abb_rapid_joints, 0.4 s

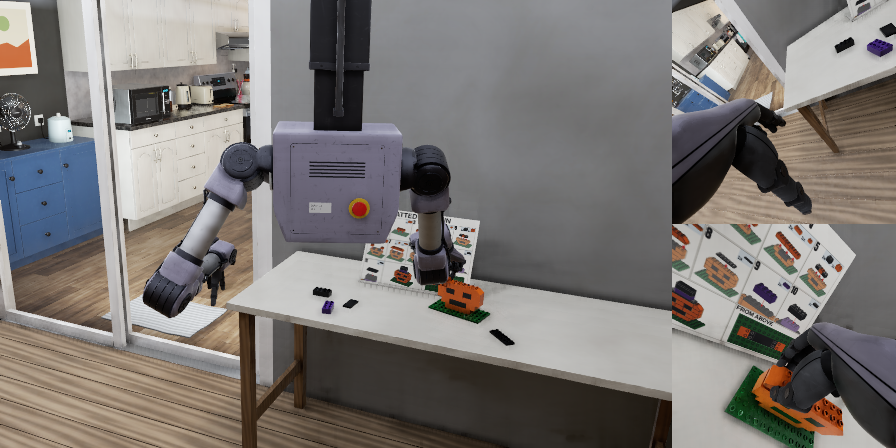R joints 20 9 70 -15 -62 43, 582 -411 107, 0 0 -100, 77 -64 0, 25, tips 15 26 124, 22 67 125, 5 67 125, -12 43 56, -28 40 51. L joints -31 29 129 12 -59 21, 330 350 148, 0 0 -100, -100 0 0, 96, tips 15 12 123, 26 -105 124, 5 -106 125, -16 -106 122, -40 -102 103. Torso joints 528. Base. Camera -1423 39 929, 95 -3 -30, -2 -100 2
T_ROB_R: MoveAbsJ [20.3,9.2,70.3,-15.1,-61.6,42.6], vmax, fine, tool0;
T_ROB_R: g_MoveTo 25.4;
T_ROB_R: Set_thumb [14.9,26.4,124.0];
T_ROB_R: Set_index [22.2,66.7,125.3];
T_ROB_R: Set_middle [5.0,66.8,125.1];
T_ROB_R: Set_ring [-11.8,42.9,55.9];
T_ROB_R: Set_little [-27.7,40.0,51.1];
T_ROB_L: MoveAbsJ [-31.4,28.6,129.0,11.8,-58.7,20.7], vmax, fine, tool0;
T_ROB_L: g_MoveTo 96.0;
T_ROB_L: Set_thumb [15.0,12.0,123.1];
T_ROB_L: Set_index [25.9,-105.4,124.4];
T_ROB_L: Set_middle [5.0,-106.2,125.3];
T_ROB_L: Set_ring [-16.1,-106.4,121.7];
T_ROB_L: Set_little [-39.7,-102.0,103.2];
Set_torso [528.0];
Set_base [0.0,0.0,0.0];

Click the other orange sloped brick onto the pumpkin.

T_ROB_R: MoveAbsJ [19.9,9.1,69.2,-15.5,-60.1,43.2], vmax, fine, tool0;
T_ROB_R: g_MoveTo 10.7;
T_ROB_R: Set_thumb [19.0,59.7,111.0];
T_ROB_R: Set_index [20.3,48.3,119.3];
T_ROB_R: Set_middle [5.0,49.5,118.0];
T_ROB_R: Set_ring [-11.6,42.1,55.6];
T_ROB_R: Set_little [-27.5,40.0,51.0];
T_ROB_L: MoveAbsJ [-31.5,28.8,129.0,11.8,-58.6,20.8], vmax, fine, tool0;
T_ROB_L: Set_thumb [15.0,11.9,123.1];
